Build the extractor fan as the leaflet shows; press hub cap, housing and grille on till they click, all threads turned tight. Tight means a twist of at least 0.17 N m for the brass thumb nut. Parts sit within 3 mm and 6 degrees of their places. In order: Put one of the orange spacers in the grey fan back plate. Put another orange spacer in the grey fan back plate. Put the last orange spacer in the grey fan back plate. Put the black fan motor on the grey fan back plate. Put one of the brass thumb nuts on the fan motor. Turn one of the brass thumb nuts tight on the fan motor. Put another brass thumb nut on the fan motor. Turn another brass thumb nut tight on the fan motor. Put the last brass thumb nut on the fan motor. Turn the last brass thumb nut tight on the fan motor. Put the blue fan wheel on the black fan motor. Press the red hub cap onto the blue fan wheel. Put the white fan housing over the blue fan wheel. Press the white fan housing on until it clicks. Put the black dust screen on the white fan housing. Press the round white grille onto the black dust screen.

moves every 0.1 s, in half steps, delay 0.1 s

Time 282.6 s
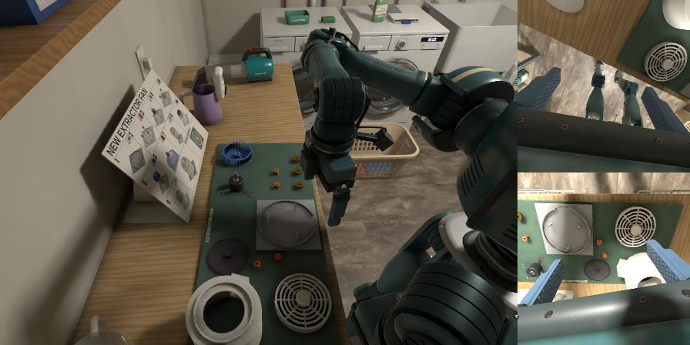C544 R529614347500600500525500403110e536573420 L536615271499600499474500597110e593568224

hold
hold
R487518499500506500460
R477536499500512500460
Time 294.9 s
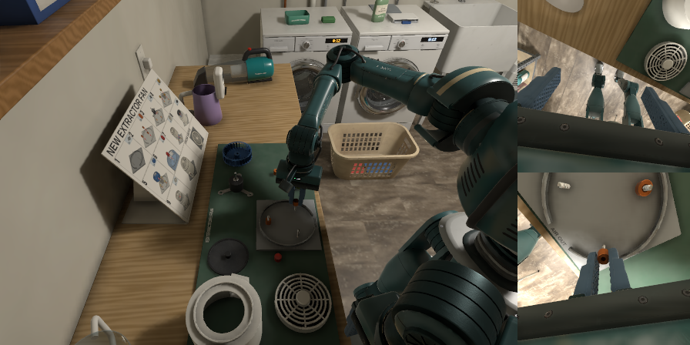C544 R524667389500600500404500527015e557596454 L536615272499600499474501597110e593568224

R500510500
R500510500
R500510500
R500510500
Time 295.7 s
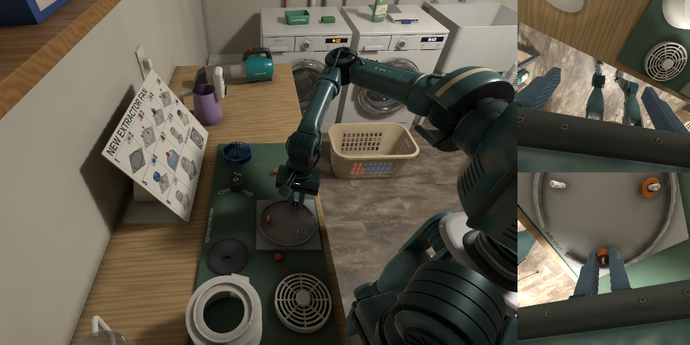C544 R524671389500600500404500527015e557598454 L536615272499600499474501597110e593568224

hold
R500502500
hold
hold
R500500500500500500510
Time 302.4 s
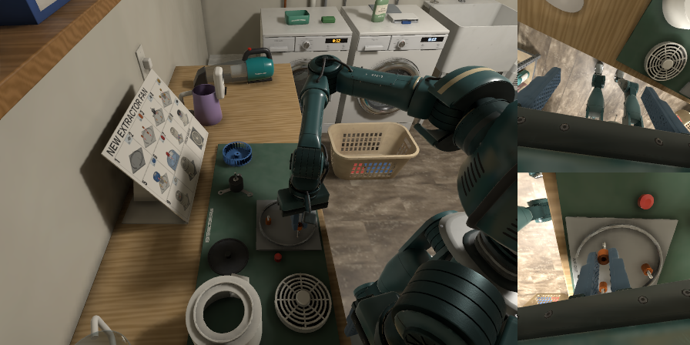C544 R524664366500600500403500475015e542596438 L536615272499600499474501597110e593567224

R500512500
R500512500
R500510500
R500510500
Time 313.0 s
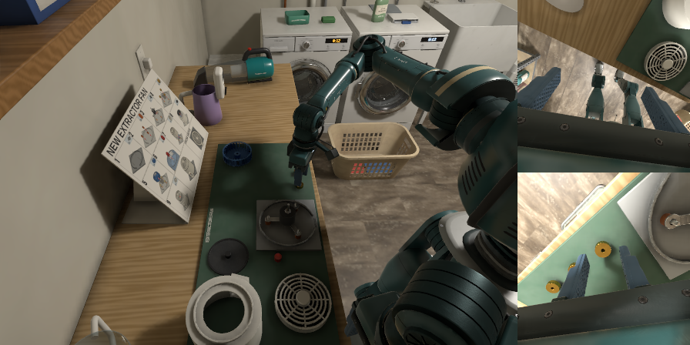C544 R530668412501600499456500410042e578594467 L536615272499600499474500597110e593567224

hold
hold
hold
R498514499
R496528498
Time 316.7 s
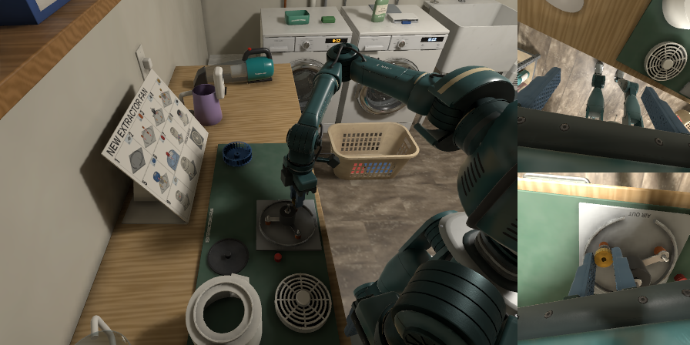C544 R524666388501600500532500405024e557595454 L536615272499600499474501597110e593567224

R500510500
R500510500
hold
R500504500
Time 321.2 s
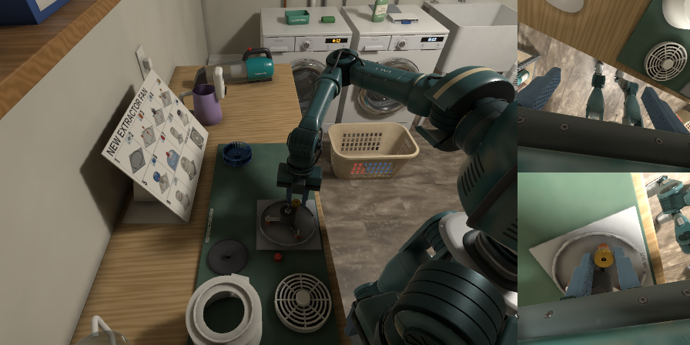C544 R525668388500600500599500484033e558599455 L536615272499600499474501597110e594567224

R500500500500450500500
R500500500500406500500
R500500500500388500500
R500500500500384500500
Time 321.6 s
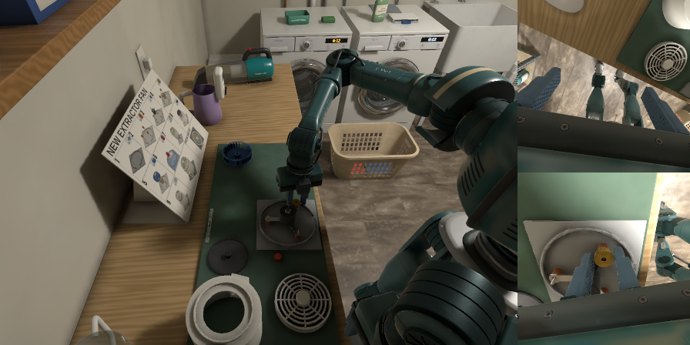C544 R525668388500600500591500541029e558599455 L536615272499600499474501597110e593567224

R500500500502382501500e496490498
R500500500502382501500
R500498500500382500500
R500500500500384500500
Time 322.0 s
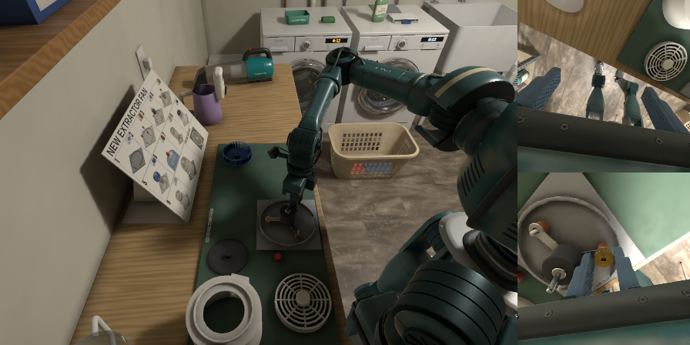C544 R525668388500600501524499597029e557598454 L536615272499600499474501597110e593567224

R500500500499384502500
R500500500499382502500
R500500500500382500500e498492499
R500500500500384500500
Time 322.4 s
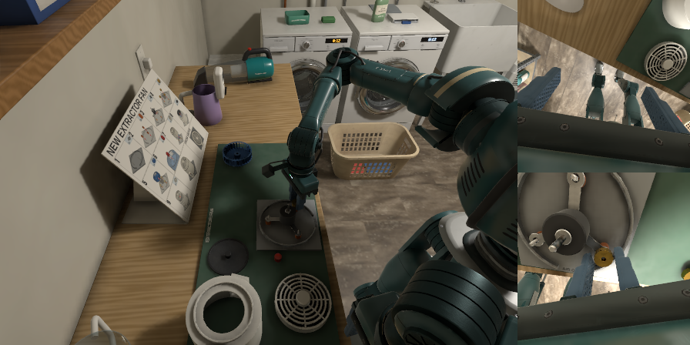C544 R525668388500600500440500580029e557597454 L536615272499600499474501597110e593567224

R500500500500384500500
R500500500502382501500
R500500500501382503500
R500500500500384500500e501494503
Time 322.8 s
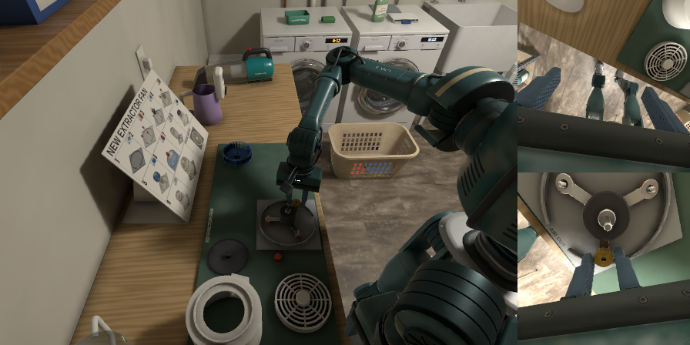C544 R525668388499600500400499503029e557597454 L536615272499600499474501597110e593567224

R500500500500384500500
R500500500500382500500
R500502500500382500500
R500500500500384500500e498494499
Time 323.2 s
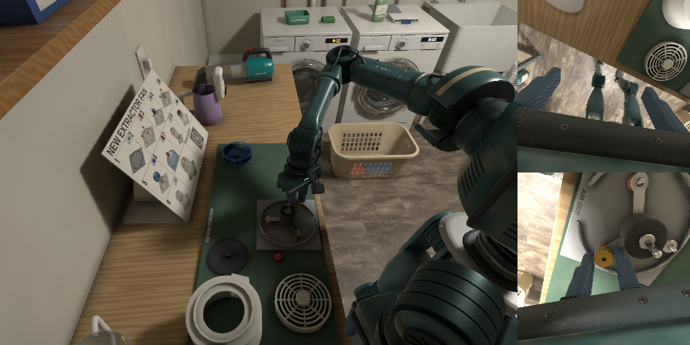C544 R525668388500600500435500424029e557597454 L536615272499600499474501597110e593567224

R500500500502384501500
R500500500501382503500
R500500500500382500500
R500500500500384500500e498492499
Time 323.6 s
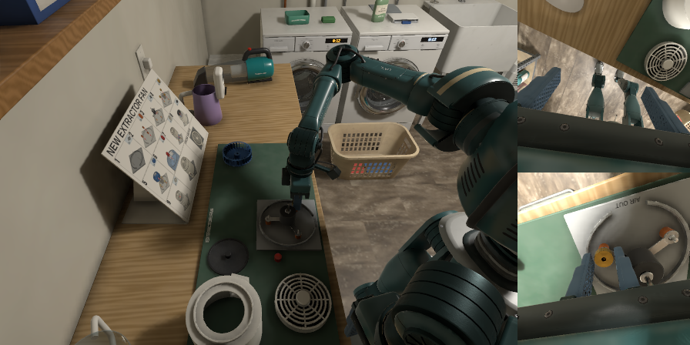C544 R525668388500600500518500402029e557596454 L536615272499600499474501597110e593567224

R500500500500384500500
R500500500502390501490
R500500500502432501500
R500500500500476500500
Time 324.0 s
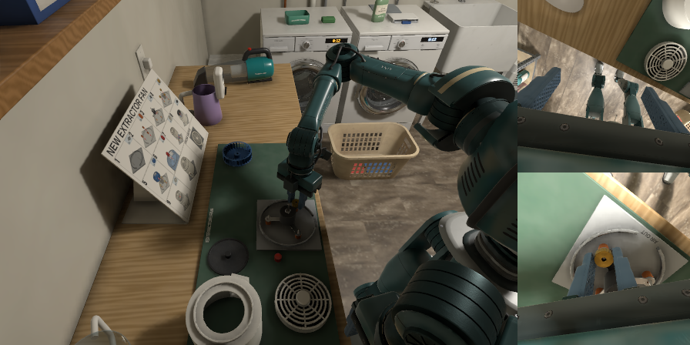C544 R525668388500600500579500439024e557595454 L536615272499600499474501597110e593567224

hold
R500500500500510500500
R500500500500550500494
R500500500500594500500
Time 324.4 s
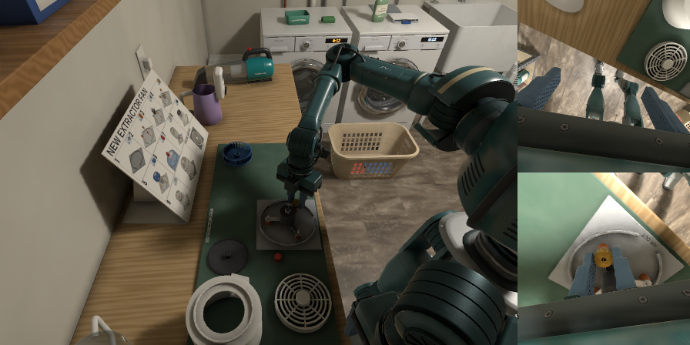C544 R525668388500600500569500428024e557595454 L536615272499600499474501597110e593567224

R500500500500614500500
R500500500498616499500e500496500
R500500500498616499500
R500500500500618500500
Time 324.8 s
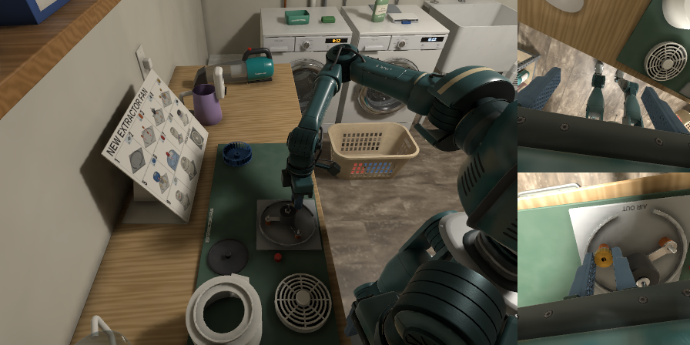C544 R525668388500600500489500401024e557595454 L536615272499600499474500597110e594567224

R500500500498618499500
R500500500498618499500
R500500500500618500500
R500500500500616500500e498496499
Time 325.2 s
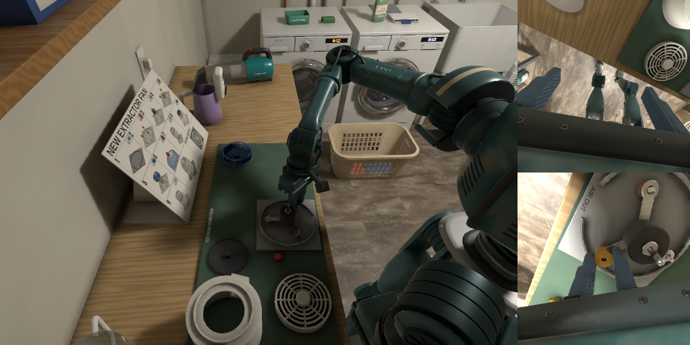C544 R525668388500600500416500446024e557597454 L536615272499600499474500597110e594567224

R500500500498616499500
R500500500498618499500
R500500500498618499500
R500500500500616500500
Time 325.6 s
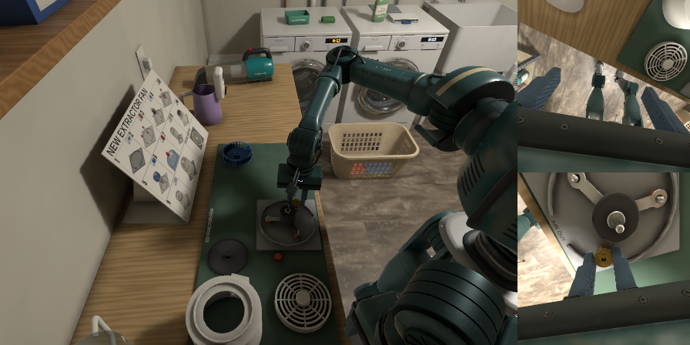C544 R525668388500600500405500532024e557597454 L536615272499600499474501597110e593567224

R500500500501616498500
R500500500499618497500e497498497
R500500500498618499500
R500500500500618500500
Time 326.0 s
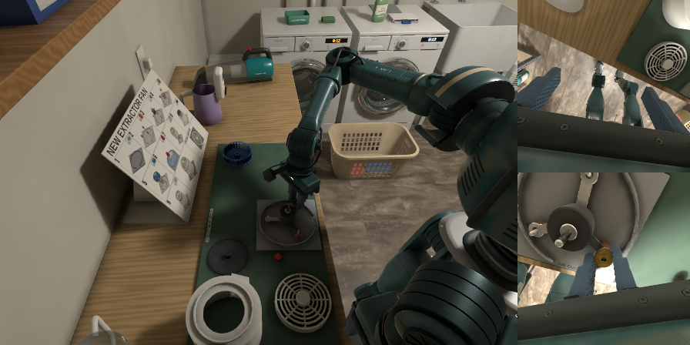C544 R525668388500600500465500594024e557597454 L536615272499600499474500597110e593567224

R500500500500618500500
R500500500500616500500
R500500500498616499500e500496500
R500500500498618499500
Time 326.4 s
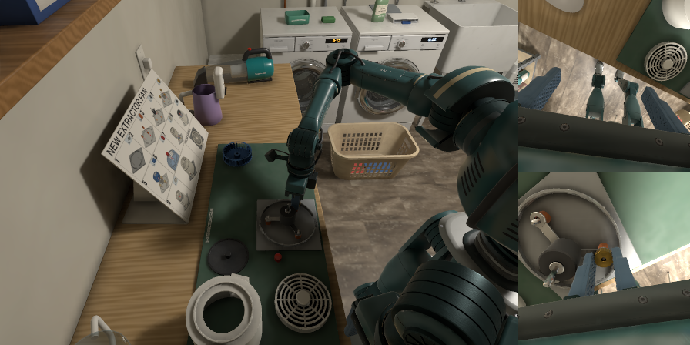C544 R525668388500600500551500586024e557598454 L536615272499600499474501597110e593567224

R500500500498618499500
R500500500500616500500
R500500500500616500500
R500500500498610499500
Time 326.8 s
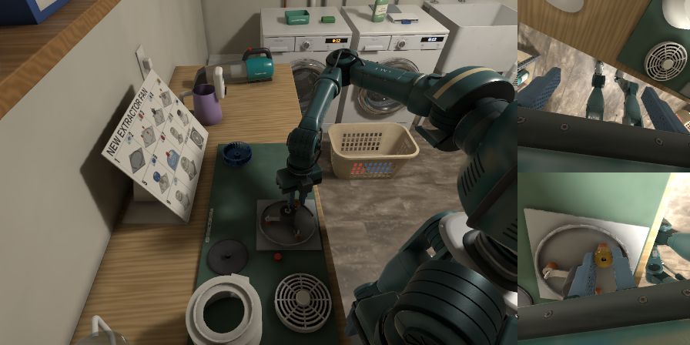C544 R525668388500600500599500514024e558599455 L536615272499600499474501597110e593567224

R500500500498568499500
R500500500500524500500
hold
hold
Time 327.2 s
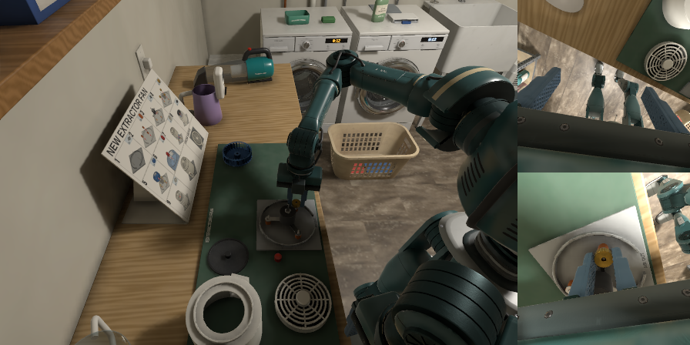C544 R525668388500600500599500484024e558599455 L536615272499600499474501597110e593567224

R500500500500500500510
R500500500500500500505
hold
hold
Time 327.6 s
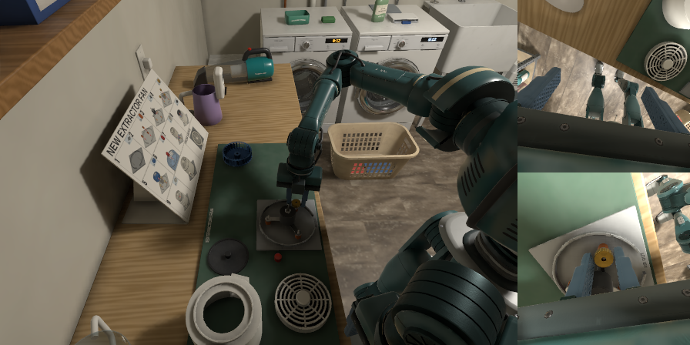C544 R525668388500600500599500484029e558599455 L536615272499600499474501597110e593567224

R500500500500492500500
R500500500500450500500
R500500500500406500500e498494499
R500500500502386501500
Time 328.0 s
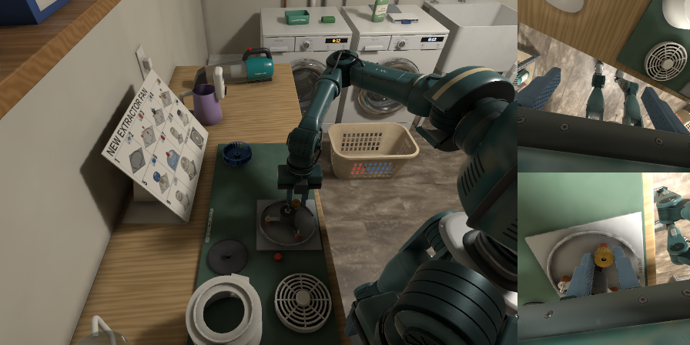C544 R525668388500600500598500520029e558599455 L536615272499600499474501597110e593567224

R500498500502384501500
R500498500500384500500
R500500500500382500500e498492499
R500502500500382500500
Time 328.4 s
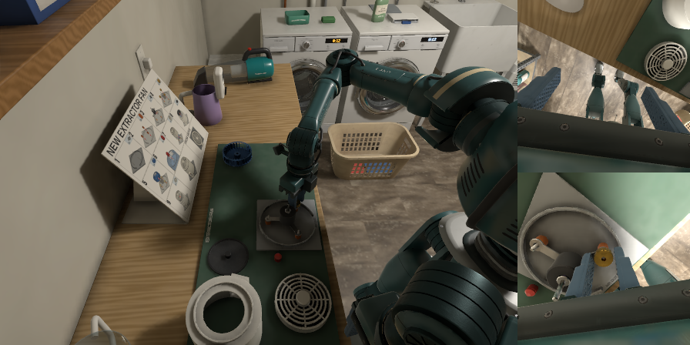C544 R525668389500600500546500589029e558598454 L536615272499600499474501597110e593567224

R500500500500384500500
R500500500499384502500
R500500500499382502500
R500500500502382501500e496490498
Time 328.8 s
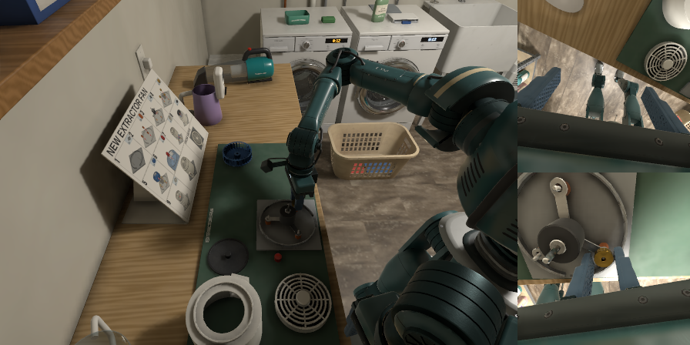C544 R525668388500600500459500591029e558598455 L536615272499600499474501597110e593567224

R500500500502384501500
R498500499500384500500
R500500500500382500500
R500500500500382500500
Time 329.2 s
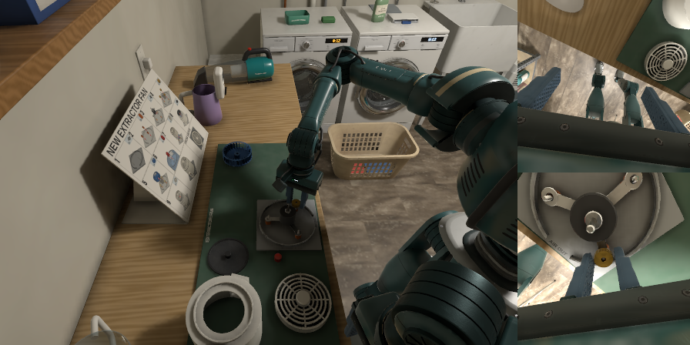C544 R524668388500600500403500526029e557597454 L536615272499600499474501597110e593567224

R500500500500384500500
R500500500500384500500e498490499
R500500500500382500500
R500500500499382502500
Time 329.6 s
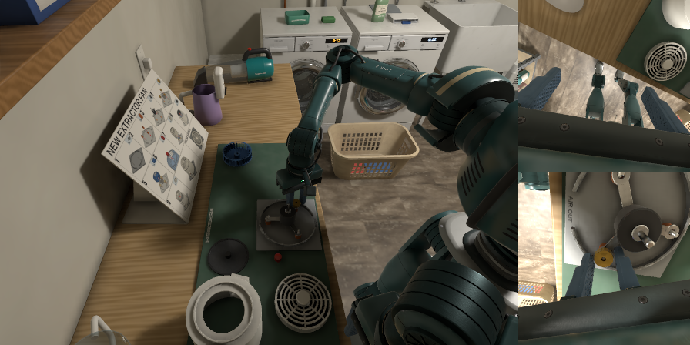C544 R524668388500600500419500441029e557596454 L536615272499600499474500597110e593567224

R500500500500384500500
R500500500502384501500
R501500498500382500500
R501500498500382500500e498496499
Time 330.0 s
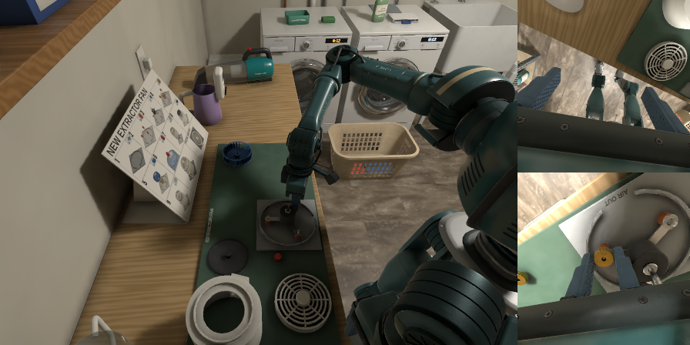C544 R525668388500600500495500400029e557596454 L536615272499600499474501597110e593567224

R500500500499384502500
R500500500499384502500
R501500503502392501490e498494499
R499500502502432501500
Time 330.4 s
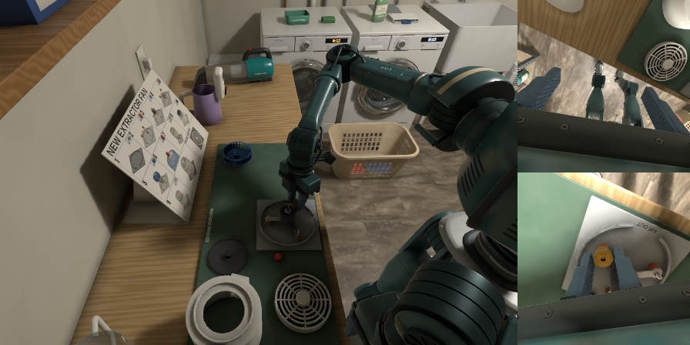C544 R525668388500600500573500431027e557595454 L536615272499600499474501597110e593567224

R498500499500476500500
hold
R501500498500508500500
R501500498500550500494
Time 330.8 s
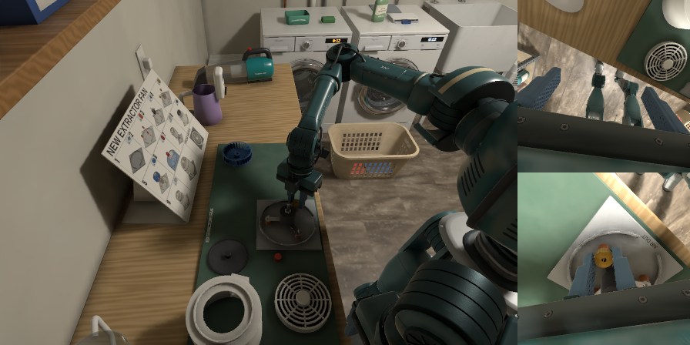C544 R525668388500600500578500438024e557595454 L536615272499600499474501597110e593567224

R500500500500594500500
R500500500500614500500
R500500500498616499500
R500500500498616499500e500496500
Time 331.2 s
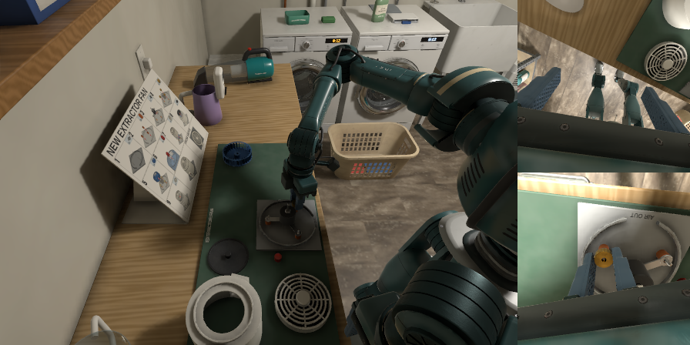C544 R525668388500600500511500401024e557596454 L536615272499600499474500597110e593567224

R500500500498618499500
R499500502498618499500
R499500502498618499500
R500500500500618500500
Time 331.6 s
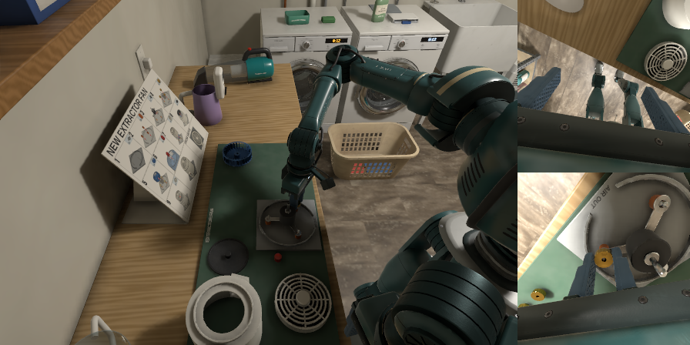C544 R525668388500600500429500429024e557596454 L536615272499600499474501597110e593567224

R500500500500618500500
R500500500498616499500e500498500
R500500500498616499500
R500500500500618500500
